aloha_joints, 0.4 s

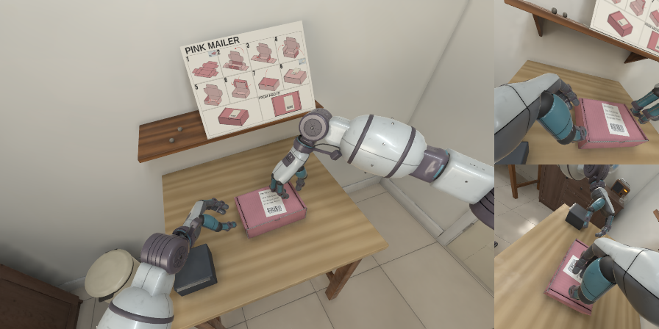R joints 105 33 -72 75 97 -79 -51, 829 -118 926, 0 -17 -99, 1 99 -17, 29, tips 21 33 153, 30 83 155, 6 83 155. L joints 69 42 -39 100 60 -51 62, 828 120 909, 5 -75 -66, -99 -13 8, 54, tips 21 -21 153, 30 -95 154, 6 -95 154. Torso joints 409. Base. Camera 410 122 1551, 68 -16 -71, -33 -94 -11
[1.211, 0.735, -0.674, 1.743, 1.042, -0.892, 1.091, 0.45, 0.021, -0.021, 0.153, 0.030, -0.095, 0.154, 0.006, -0.095, 0.154, 1.837, 0.581, -1.248, 1.310, 1.693, -1.386, -0.893, 0.25, 0.021, 0.033, 0.153, 0.030, 0.083, 0.155, 0.006, 0.083, 0.155, 0.409, 0.000, 0.000, 0.000]

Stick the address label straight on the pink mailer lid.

[1.204, 0.809, -0.632, 1.808, 1.111, -0.925, 1.089, 0.50, 0.022, -0.018, 0.153, 0.030, -0.099, 0.154, 0.006, -0.098, 0.154, 1.863, 0.691, -1.219, 1.337, 1.750, -1.457, -0.952, 0.35, 0.021, 0.025, 0.153, 0.030, 0.090, 0.155, 0.006, 0.090, 0.154, 0.409, 0.000, 0.000, 0.000]
